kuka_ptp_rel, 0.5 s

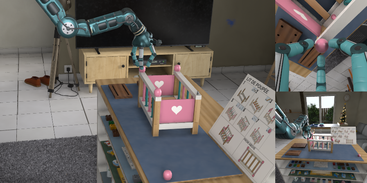R joints 3 28 78 6 -64 171, 615 -17 221, 5 0 -100, -99 -9 -5, 36, tips 0 -26 152, 23 13 152, -23 13 152. Torso joints 834. Base. Camera 63 -1745 795, 28 89 -36, 96 -28 4

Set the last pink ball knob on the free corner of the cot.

PTP_REL {A1 -2.45, A2 0.09, A3 8.91, A4 1.75, A5 -12.41, A6 -2.02}
GRIP(36.9)
